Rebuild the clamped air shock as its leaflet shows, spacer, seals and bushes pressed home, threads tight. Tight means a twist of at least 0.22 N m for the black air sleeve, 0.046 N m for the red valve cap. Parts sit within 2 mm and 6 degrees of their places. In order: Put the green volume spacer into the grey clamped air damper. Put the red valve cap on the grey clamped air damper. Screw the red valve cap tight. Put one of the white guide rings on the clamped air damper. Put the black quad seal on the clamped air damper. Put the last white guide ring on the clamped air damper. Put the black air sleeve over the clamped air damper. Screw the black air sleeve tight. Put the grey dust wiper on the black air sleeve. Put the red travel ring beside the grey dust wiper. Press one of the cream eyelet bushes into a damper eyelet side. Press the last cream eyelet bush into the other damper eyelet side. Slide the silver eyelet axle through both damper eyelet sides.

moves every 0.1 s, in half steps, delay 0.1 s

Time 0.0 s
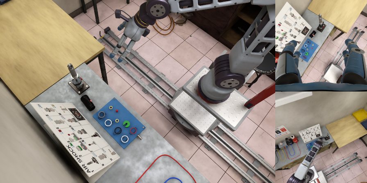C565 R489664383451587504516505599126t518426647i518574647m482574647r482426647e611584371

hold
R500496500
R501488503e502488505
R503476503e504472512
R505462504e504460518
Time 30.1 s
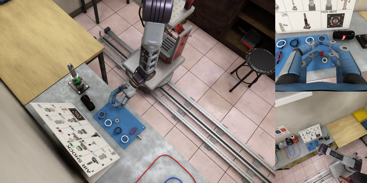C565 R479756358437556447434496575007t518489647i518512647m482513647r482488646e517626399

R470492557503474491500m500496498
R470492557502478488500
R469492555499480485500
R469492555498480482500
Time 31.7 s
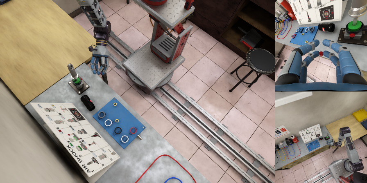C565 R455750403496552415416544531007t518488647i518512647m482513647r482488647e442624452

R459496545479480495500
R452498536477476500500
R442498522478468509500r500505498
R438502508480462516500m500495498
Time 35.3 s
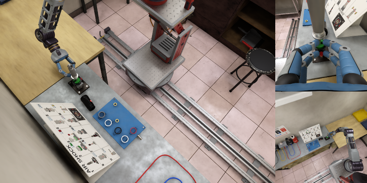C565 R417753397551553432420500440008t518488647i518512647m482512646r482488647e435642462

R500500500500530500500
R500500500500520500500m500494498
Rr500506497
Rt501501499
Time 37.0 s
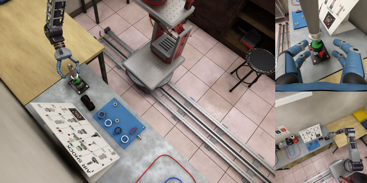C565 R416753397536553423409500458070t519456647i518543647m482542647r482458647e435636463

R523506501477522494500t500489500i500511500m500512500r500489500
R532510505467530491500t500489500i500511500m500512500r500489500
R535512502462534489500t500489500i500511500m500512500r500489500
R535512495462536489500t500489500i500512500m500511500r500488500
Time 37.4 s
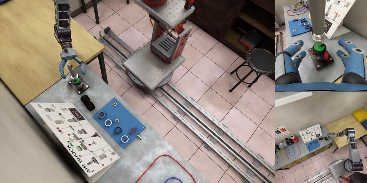C565 R421753398524537410404498473097t519443647i518556647m482557647r482444647e434639465

R531514479465532490500t500490500i500512500m500511500r500488500
R521512458479518495500t500488499i500511499m500511499r500489499
R509512448492506499500t500494500i500508499r500492499
R503504465497502501500t500496500m500504500
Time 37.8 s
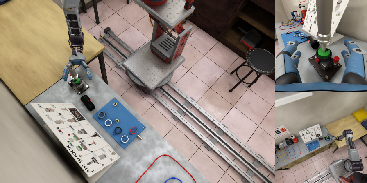C565 R426755390509517402400500491126t519427646i518572646m482572646r482428647e435651459

Ri500502500r500498500
R500500500
hold
hold
R518500496
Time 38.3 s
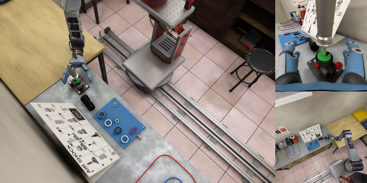C565 R426756389508517402400500492126t519426647i518574646m482574647r482426646e436652458

R537500498
R541498516
R537496540
R531492553m500490505
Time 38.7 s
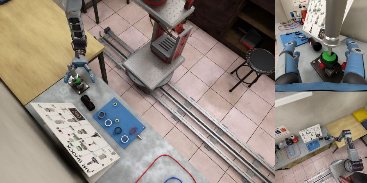C565 R431755391508517402400499492126t519426647i518574646m482584641r482426646e435650459

R521490556m500485507
R491494539m500482508
R465498516m500480509
R462504483m500482507
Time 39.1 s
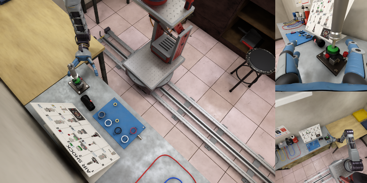C565 R433754400508517402400499492126t519426647i518574646m482581643r482426646e433649464

R474506457m500491504
R488510441m500503499
R499510442m500508497
R515508461
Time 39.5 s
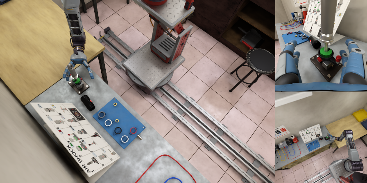C565 R427755391509517402400500491126t519426647i518574646m482568649r482426646e436652459

R528502486m500505498
R533496520
R534494541
R532492555m500490505
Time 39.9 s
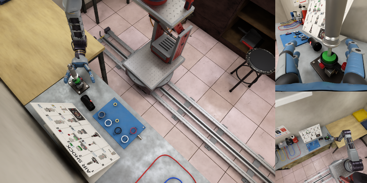C565 R431755391508517402400499492126t519426647i518574646m482584642r482426646e435650459

R521490556m500486507
R493492540m500483508
R466496518m500481508
R461502485m500482507
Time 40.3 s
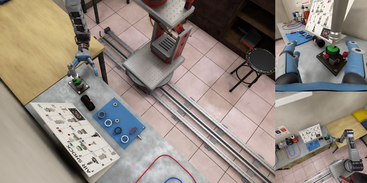C565 R433754400508517402400500492126t519426647i518574646m482581643r482426646e433649464

R472506457m500490503
R488510441m500503499
R500510443m500508497
R517508462
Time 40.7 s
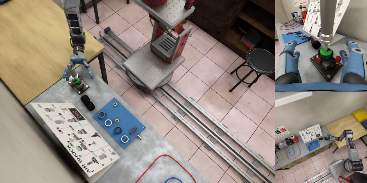C565 R427755391509517402400500491126t519426647i518574646m482567649r482426646e436652459

R528502486m500505498
R533498520
R534494541
R531492557m500491505
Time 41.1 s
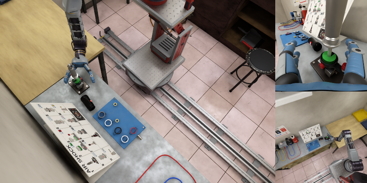C565 R430756390508517402400499492126t519426647i518574646m482582642r482426646e436651457

R521492556m500486507
R491494539m500483508
R466496518m500481509
R463502485m500483507
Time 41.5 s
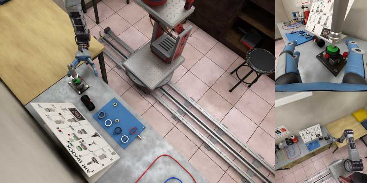C565 R433754399508517402400499492126t519426647i518574646m482581643r482426646e433649464

R474506457
R488510441m500503499
R498510444m500507497
R515508463m500508497
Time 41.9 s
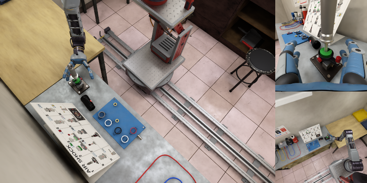C565 R427755393508517402400500491126t519426647i518574646m482566650r482426646e435651461

R528502486
R534496518
R534494541
R531492557m500490505
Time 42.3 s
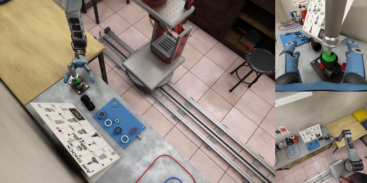C565 R430756390508517402400499492126t519426647i518574646m482582643r482426646e436651457

R523492556m500486507
R493494540m500483508
R466498518m500481508
R461502485m500482506
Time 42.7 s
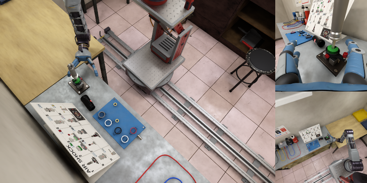C565 R433754400508517402400499492126t519426647i518574646m482581644r482426646e433649464

R474506457m500491503
R488508441m500504499
R500510445m500508497
R516508459
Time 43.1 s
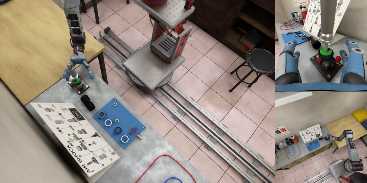C565 R427755391509517402400500491126t519426647i518574646m482568649r482426646e436652459

R529504478m500504498
R530502491m500501500
R527502495m500496503
R523502501m500490506
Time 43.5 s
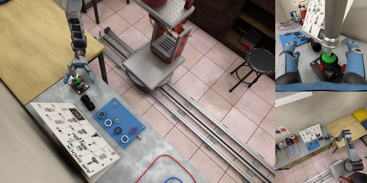C565 R430756388507517402400499492126t519426647i518574646m482583642r482426646e437651456

R521500505m500484508
R521500507m500480510
R522500510m500476511
R522500510m500474512
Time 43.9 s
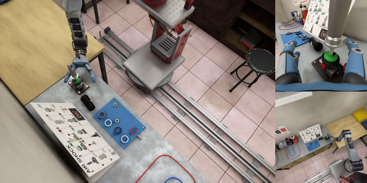C565 R431756389508517402400499491126t519426647i518574646m482587640r482426646e436651457

R520502509m500471513
R520502505m500469513
Rm500467513
Rm500465513
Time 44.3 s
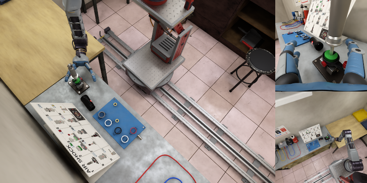C565 R431755391509517402400498491126t519426647i518574646m482586641r482426646e436650458

Rm500463513
Rm500462513
Rm500460513
R521504501m500460512
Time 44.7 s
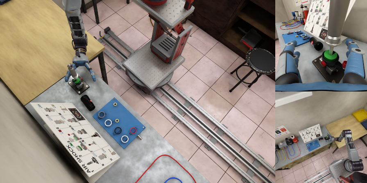C565 R431755391509517402400498490126t519426647i518574646m482582643r482426646e436650458

R511502506m500459512
R497502514m500460511
R486500523m500463510
R480498527
